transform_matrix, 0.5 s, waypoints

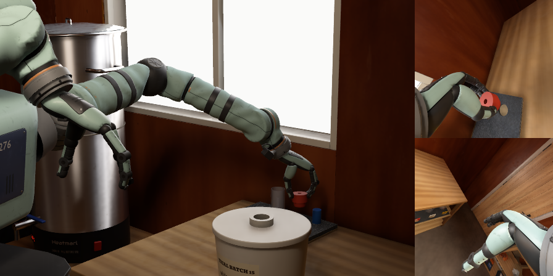R 415 -137 386, 0 0 -100, 100 0 0, 81, tips 13 -10 103, 18 89 104, 3 90 105. L 481 653 117, 0 0 -100, -86 -51 -1, 29, tips 13 -17 104, 18 -58 105, 3 -59 105. Base. Camera 889 -842 638, -39 89 -24, 92 40 -2
right matrix: -0.001 1.000 -0.003 0.415 1.000 0.001 -0.001 -0.137 -0.001 -0.003 -1.000 0.386; gripper: 0.081; thumb: 0.013 -0.010 0.103; index: 0.018 0.089 0.104; middle: 0.003 0.090 0.105
left matrix: 0.509 -0.861 0.004 0.481 -0.861 -0.509 0.005 0.653 -0.002 -0.006 -1.000 0.117; gripper: 0.029; thumb: 0.013 -0.017 0.104; index: 0.018 -0.058 0.105; middle: 0.003 -0.059 0.105
base: 0.000 0.000 0.000

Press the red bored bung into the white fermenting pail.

right matrix: -0.001 1.000 -0.002 0.415 1.000 0.001 0.000 -0.138 0.000 -0.002 -1.000 0.386
left matrix: 0.508 -0.861 0.001 0.484 -0.861 -0.508 0.000 0.538 0.001 -0.001 -1.000 0.193; gripper: 0.014; thumb: 0.014 -0.031 0.101; index: 0.017 -0.048 0.102; middle: 0.003 -0.053 0.103
base: 0.000 0.000 -0.001
